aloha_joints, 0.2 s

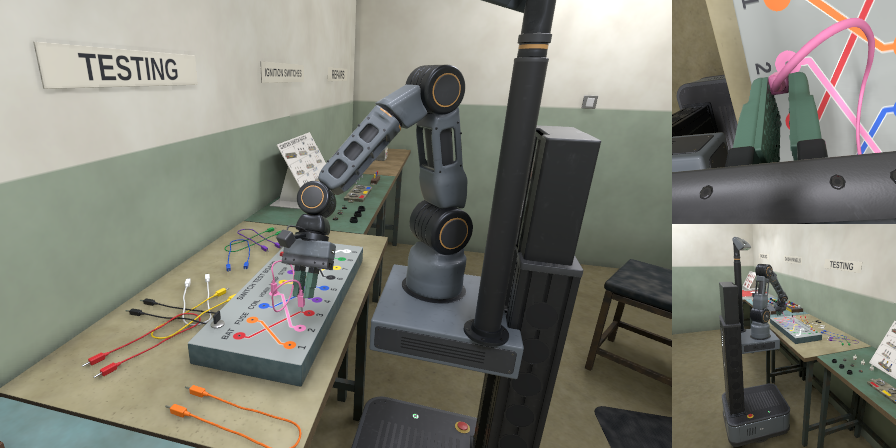R joints -37 3 134 44 34 -90, 304 274 122, -2 47 -88, 100 3 -1, 11. Torso joints 434. Base. Camera 35 958 532, 27 -90 -34, -96 -29 2
[-0.643, 0.051, 2.338, 0.766, 0.598, -1.568, 0.12, 0.434, 0.000, 0.000, 0.000]

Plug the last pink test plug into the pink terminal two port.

[-0.651, 0.119, 2.361, 0.946, 0.531, -1.764, 0.00, 0.434, 0.000, 0.000, 0.000]
